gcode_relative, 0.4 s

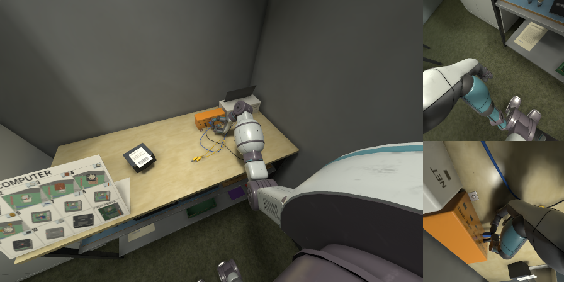R 753 -395 849, 74 63 -24, -33 2 -94, 0, tips 22 45 135, 32 65 137, 9 56 79. L 138 238 651, -18 -44 -88, -40 -79 47, 119, tips 21 14 152, 30 -130 154, 6 -130 154. Base. Head -31 49. Camera 150 -40 1495, 56 -33 -76, -51 -86 0

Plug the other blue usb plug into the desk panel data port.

T1 G91 G1 X-0.5 Y0.3 Z0.6 A0.0 B0.0 C0.0 S0.6
T1 M100 (thumb) -0.5 -4.1 2.5
T1 M100 (index) -0.4 4.3 2.5
